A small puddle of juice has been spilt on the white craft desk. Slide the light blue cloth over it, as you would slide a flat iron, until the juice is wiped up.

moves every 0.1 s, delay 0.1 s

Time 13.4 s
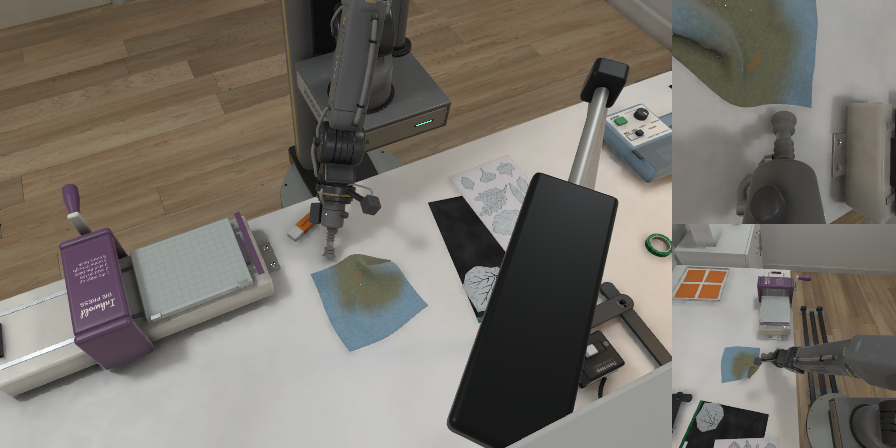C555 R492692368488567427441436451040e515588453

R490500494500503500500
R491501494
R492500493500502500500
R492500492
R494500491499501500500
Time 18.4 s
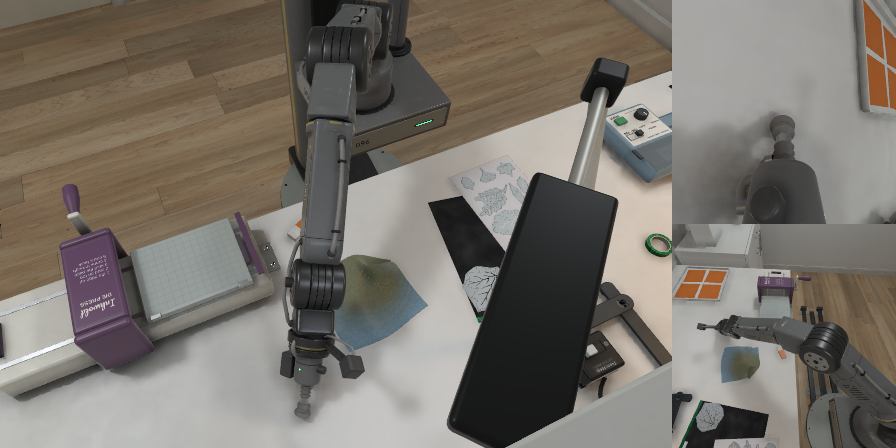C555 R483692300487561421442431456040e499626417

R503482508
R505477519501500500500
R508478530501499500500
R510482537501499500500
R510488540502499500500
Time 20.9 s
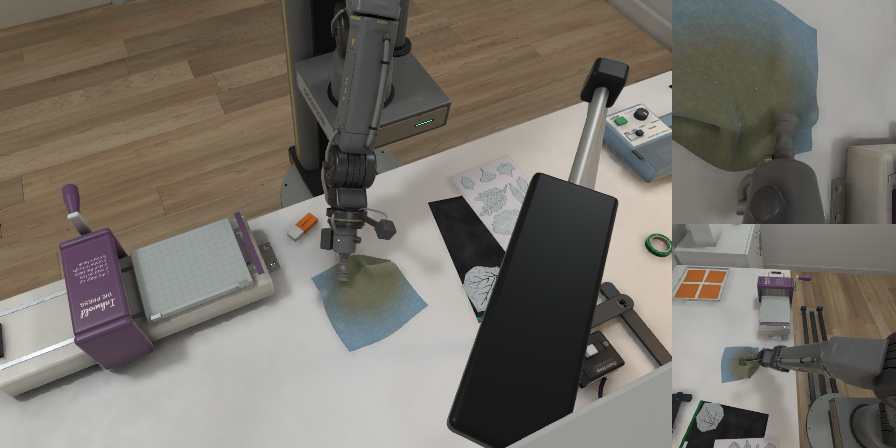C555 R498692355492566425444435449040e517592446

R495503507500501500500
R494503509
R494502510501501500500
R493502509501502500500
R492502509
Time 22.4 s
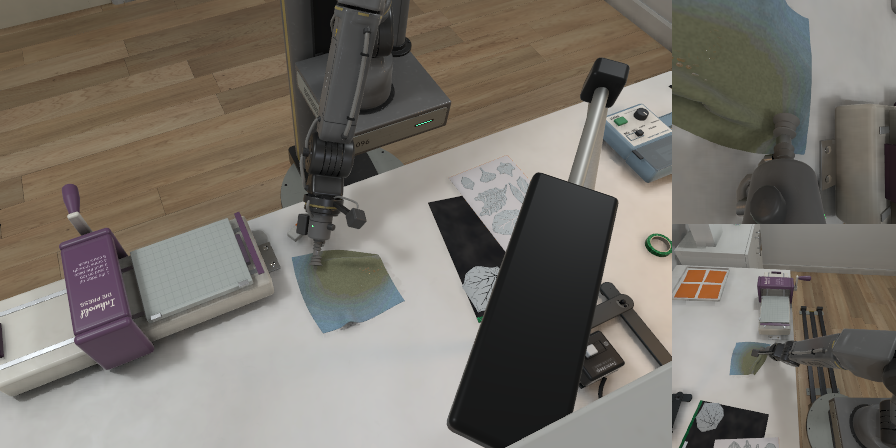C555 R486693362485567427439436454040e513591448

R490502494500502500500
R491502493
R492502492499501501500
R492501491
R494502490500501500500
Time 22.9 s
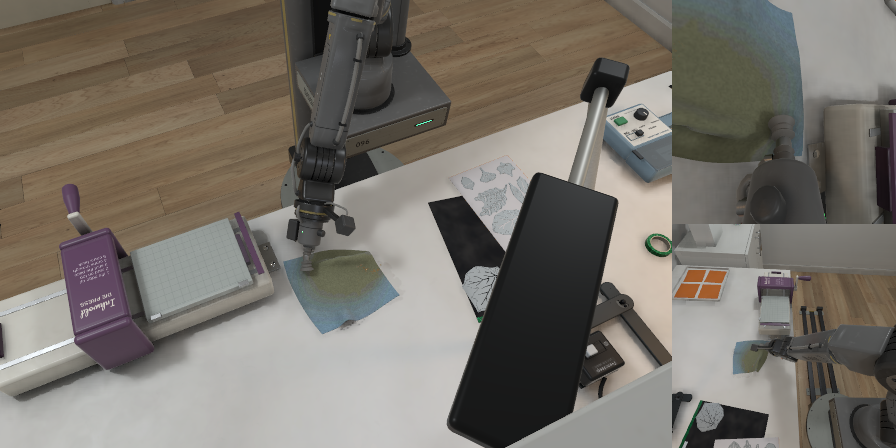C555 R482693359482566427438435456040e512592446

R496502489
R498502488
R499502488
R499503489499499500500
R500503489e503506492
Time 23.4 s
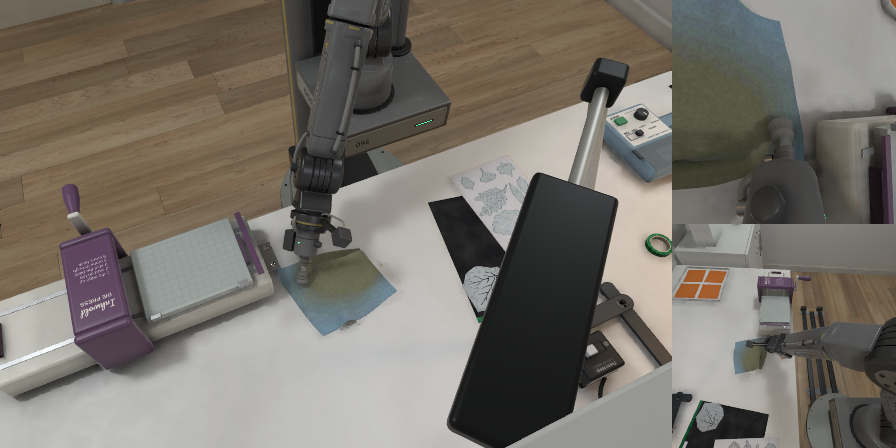C555 R480693354482566427438435456040e510594443

R501502489e504506492
R502502489499499501500
hold
R500503497500500500500
hold
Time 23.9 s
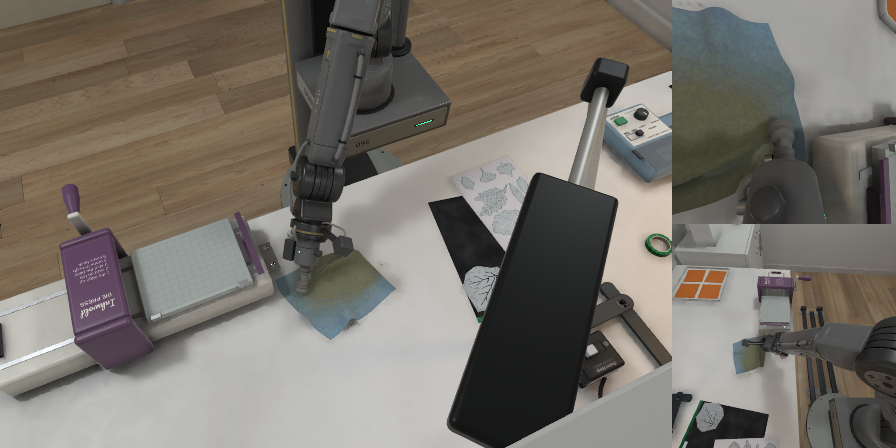C555 R481693350483565426439434456040e511596441

hold
R501502494
R503502489500499500500
R503502487499498500500
R503503487
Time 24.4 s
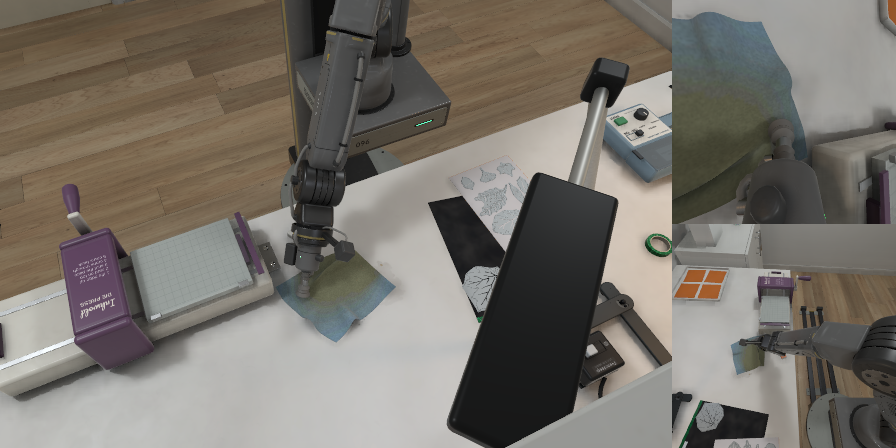C555 R481692347484565426439435456040e510597440

R503503487
R504502487500499500500
R503503487
R503503486499499501500
R503503487499499501500
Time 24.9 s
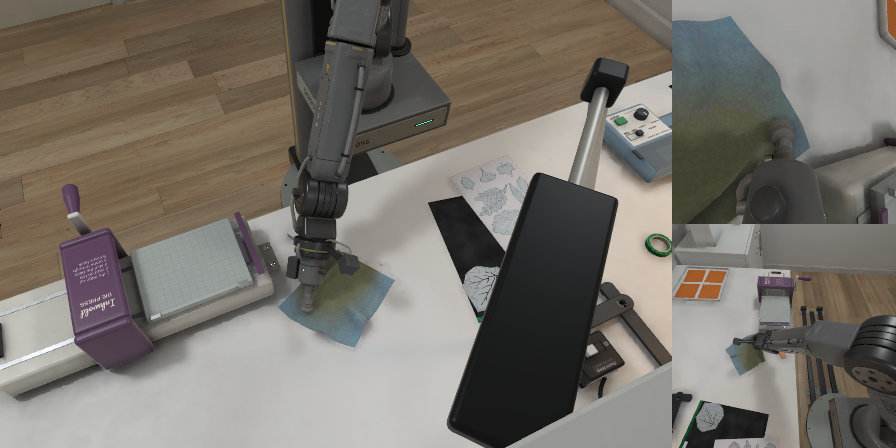C555 R483693340485565425440434455040e509599437

R503503487499499500500
R503503487
R503503486499499500500
R503503486
R503503487500499500500
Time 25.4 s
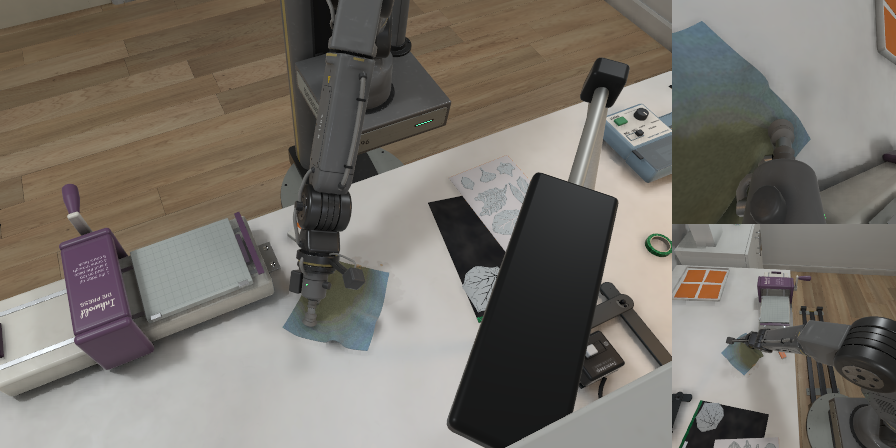C555 R485692334486564424441433455040e509602433

R503503487500499500500
R503503487499499500500
R503503487
R503503487
R503503487499499500500
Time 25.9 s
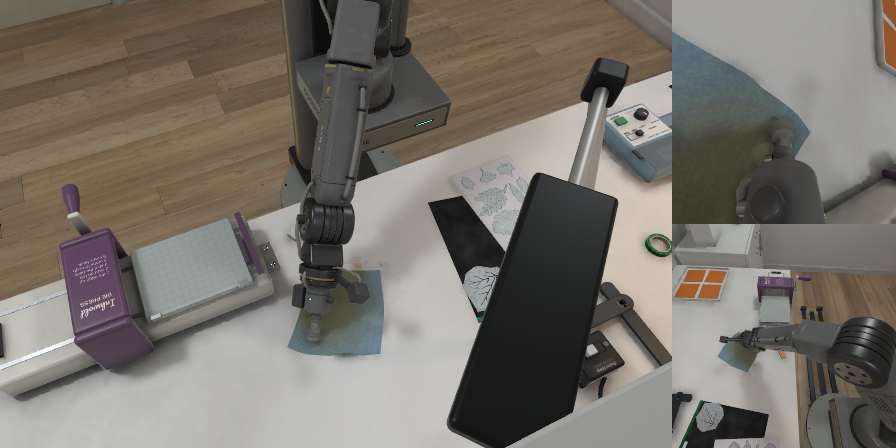C555 R486692327487564424441433454040e508605430

R503503486
R503503486
R503503486500499501500
R504503484
R504503481499499500500
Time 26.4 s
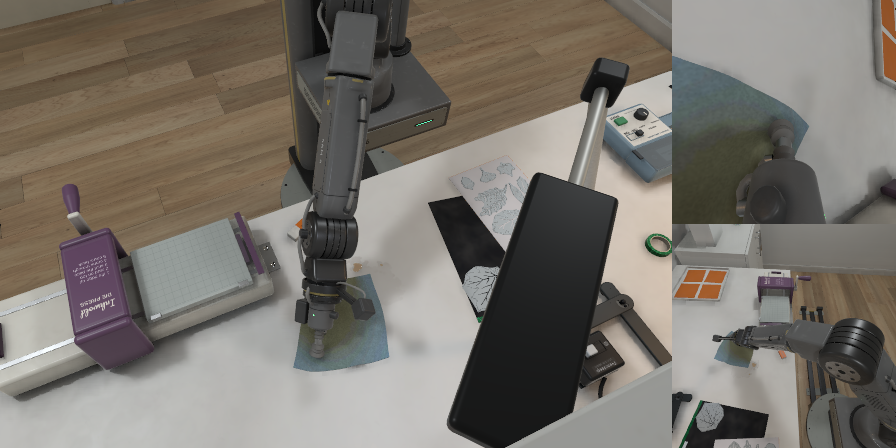C555 R488692320488563423443433453040e507609427

R505503478499498500500
R505503476499498500500
R506504475499499500500
R507504474498499500500
R506504477
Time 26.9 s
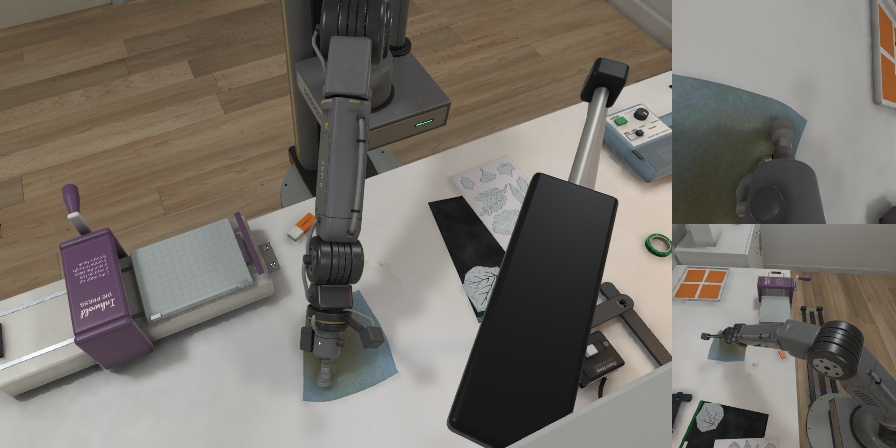C555 R491692308490562422444432453040e504616422

R504504483499499500500
R502504490
hold
hold
R501494500
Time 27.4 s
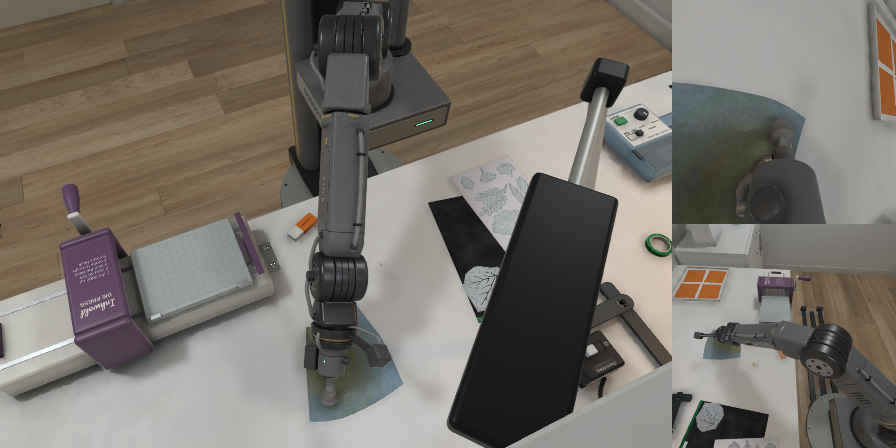C555 R492692303491561421444431453040e503622418

R502484504
R503476513500500500500
R506474523501499500500
R509479532
R510488538502499500500
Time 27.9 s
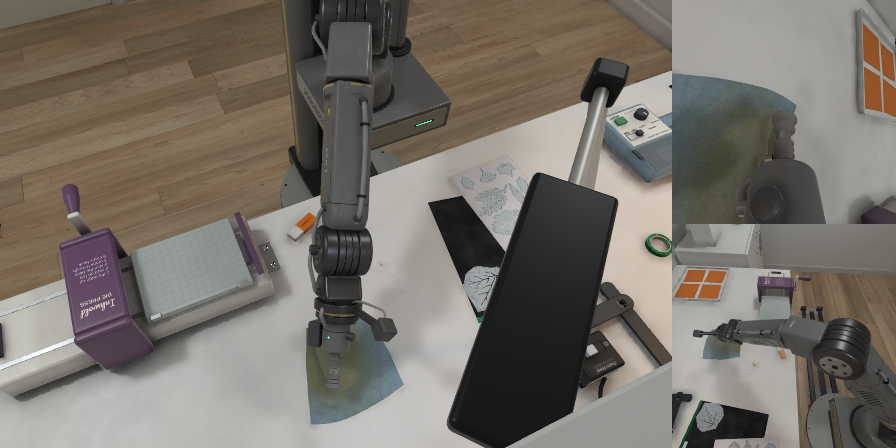C555 R494682310492561422445432452040e504613424

R511498540502499500500
R510506538502499500500
R509513532502499500500
R506516524501499500500e513494507
R505517516501499500500e512499501
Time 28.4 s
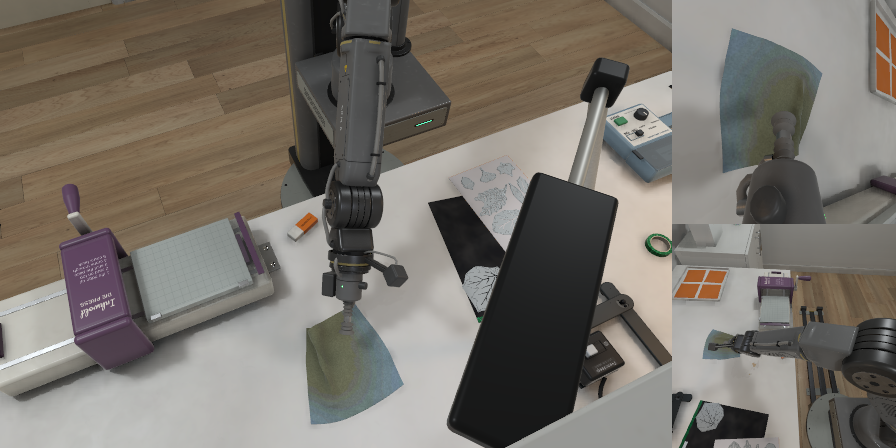C555 R500684330493564423446433449040e511600436

R504514509
R501512505
R501511503
R500509502
R500509501
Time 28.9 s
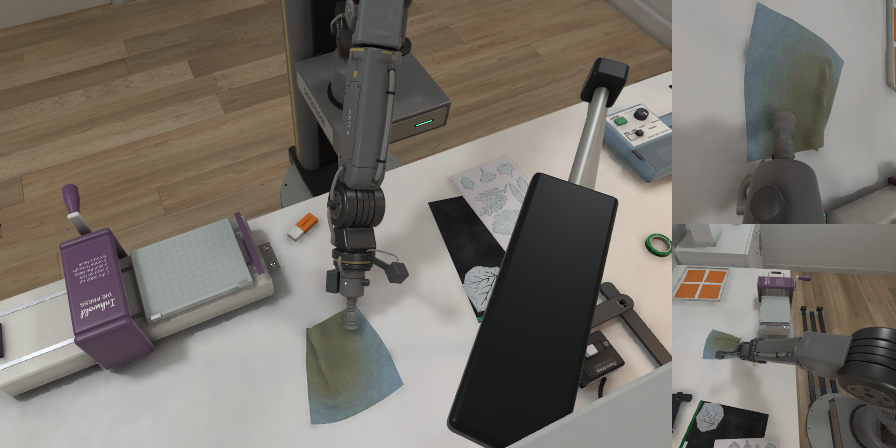C555 R501691334494564423446433449040e515600435

R500506500
hold
hold
R504502506500499500500
R509502512501498500500
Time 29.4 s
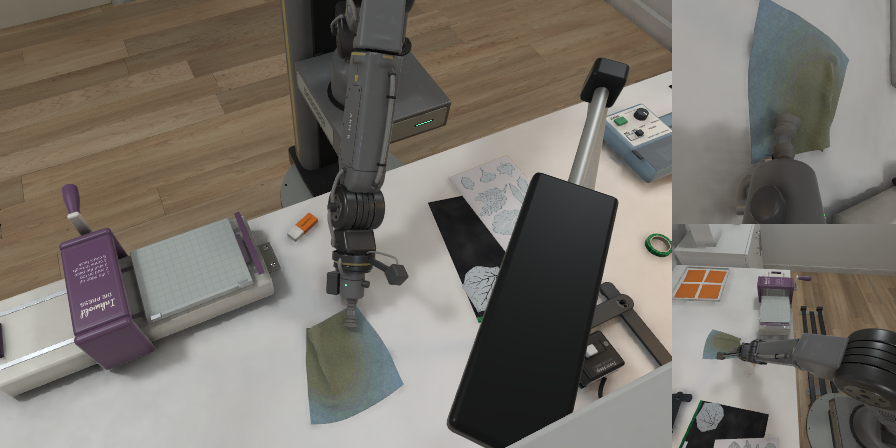C555 R501692334494564423446433449040e516601434

R512503516501498500500
R514503518501498500500
R515502519501497500500
R515502519501497500500
R514502517501498500500
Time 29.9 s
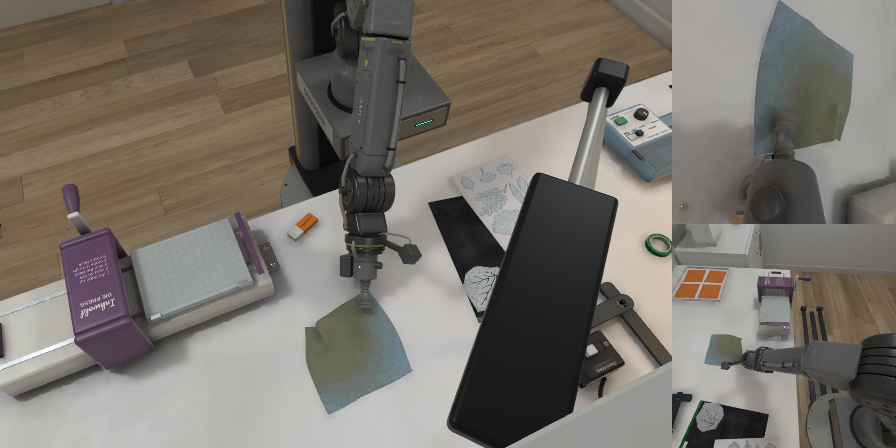C555 R508692343498565424448434446040e519597439

R513503515501498500500
R511503512501498500500
R509502511501498500500
R508502510501498500500
R507502509
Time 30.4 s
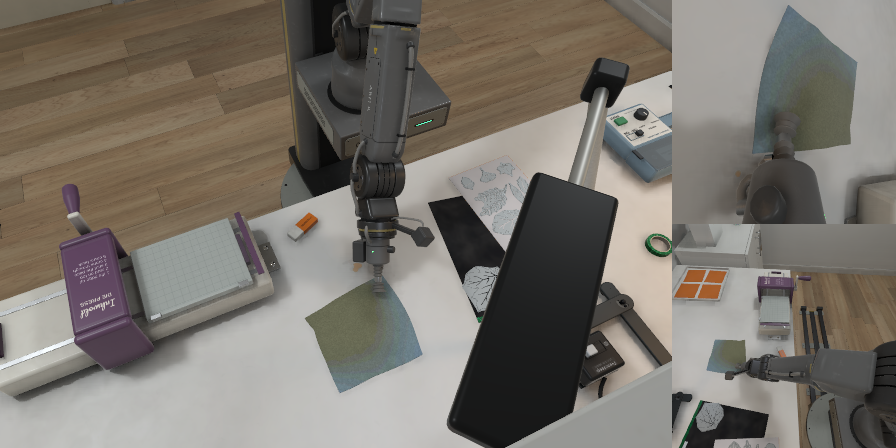C555 R514692350500565424450434443040e522594444

R506503508501499500500
R505503508501499500500e504499504
R504502508e504498504
R503502509e503498504
R501502509501499500500e502498504
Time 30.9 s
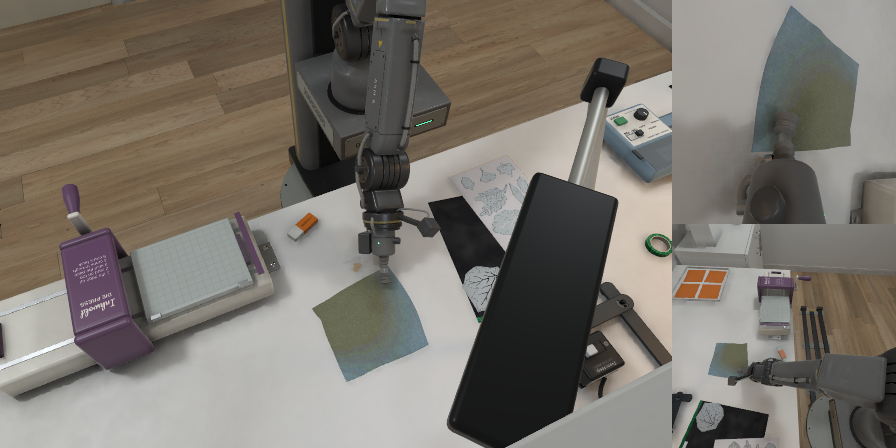C555 R517692354502566425451435442040e523593446

R501502509e501498504
R501503509
R499502509
R498502508501501500500
R496502508
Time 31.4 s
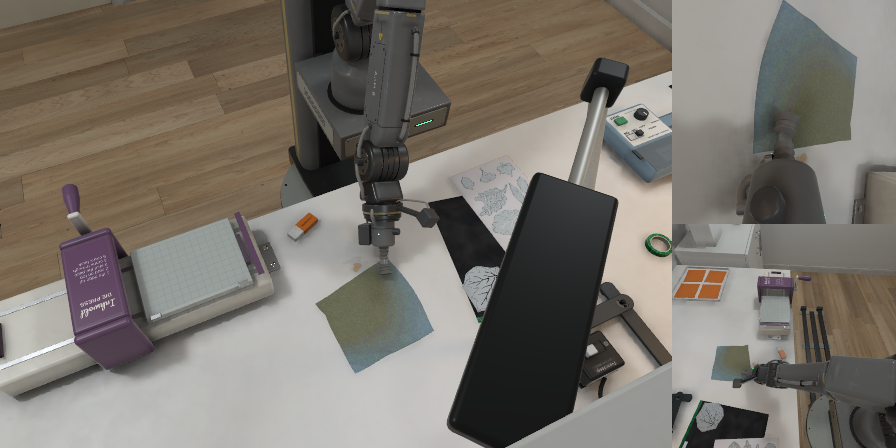C555 R517692358502566425452435441040e523591449

R495502508
R495502508500501500500
R494502507500502500500
R493502505
R492502504501501500500
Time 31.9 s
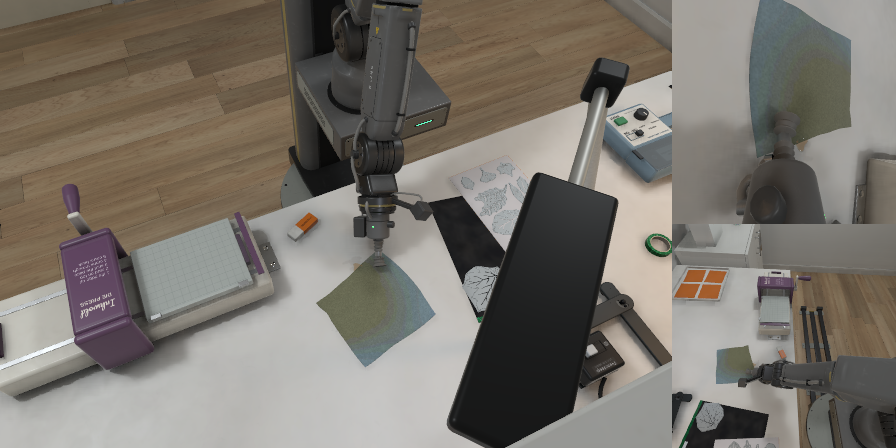C555 R514692362501566425450435442040e523590451

R492502503501502500500
R492502502
R491502501500502500500
R491502501500502500500
R491502500500502500500
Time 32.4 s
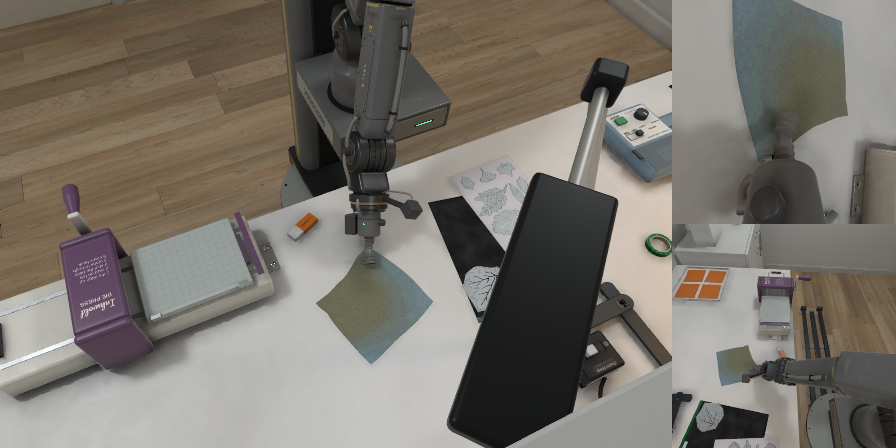C555 R510693363498567425448436444040e522590451

R491502499500502500500
R491502498501502500500
R491502498501502500500
R491502498500502500500
R491502499500502501500
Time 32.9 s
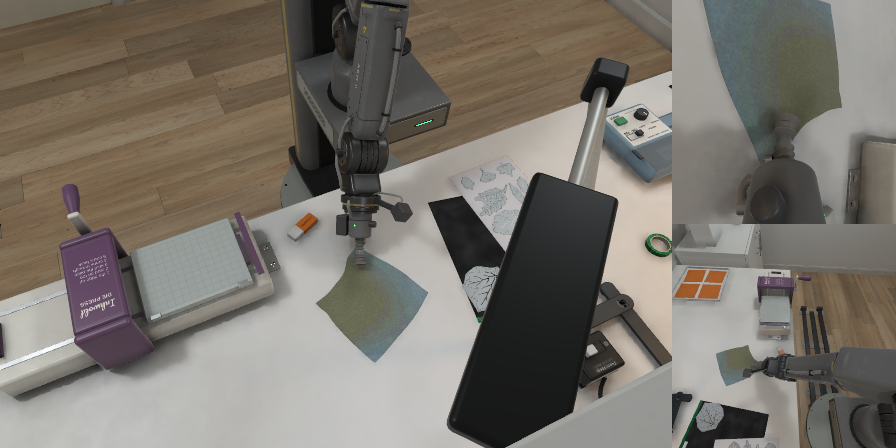C555 R506693363496567426446436445040e520590451

R491502499500502501500
R494502499
hold
hold
hold
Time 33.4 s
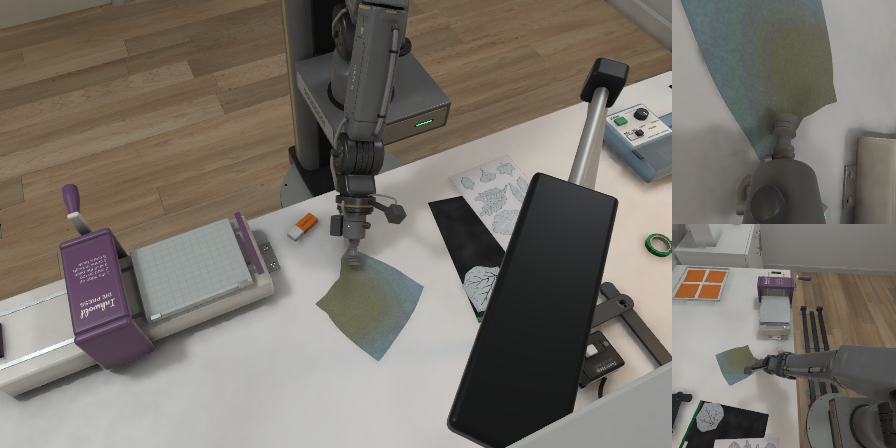C555 R503693362494567426446435446040e520590450

R495502500500501500500
R491502499500502500500
R490502499500502500500
R491501499500502500500
R490501499500502500500
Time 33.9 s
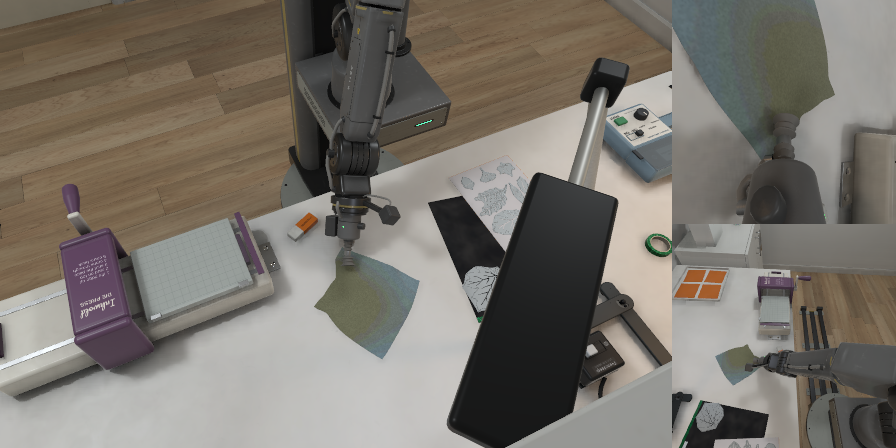C555 R500693362492567426445435448040e519590450

R490502499500502500500
R490502498500502500500
R490502498500502500500
R490502497500502500500
R491502497501502500500
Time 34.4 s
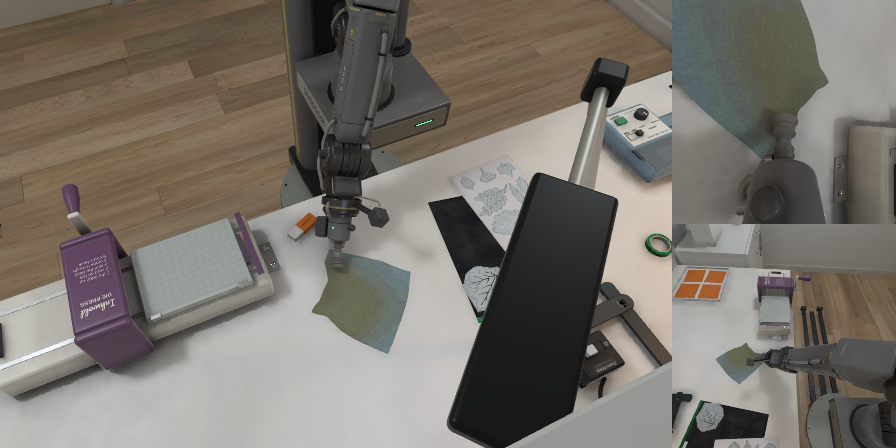C555 R495693361490566426443435450040e517591449

R491502496501502500500
R491502496500502500500
R491502495
R492502495500501500500
R492502494500501500500
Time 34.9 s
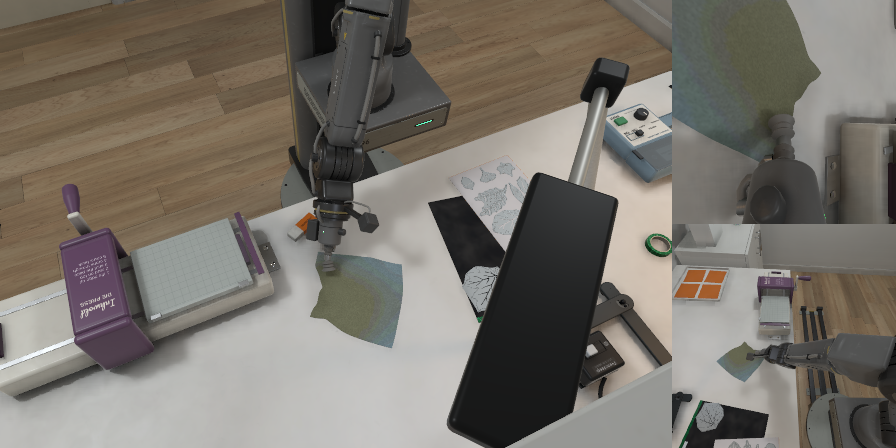C555 R491693359488567426441436451040e516591447

R492502493499501500500
R493502493499501501500
R494502493500501501500
R494502492500501500500
R494502491
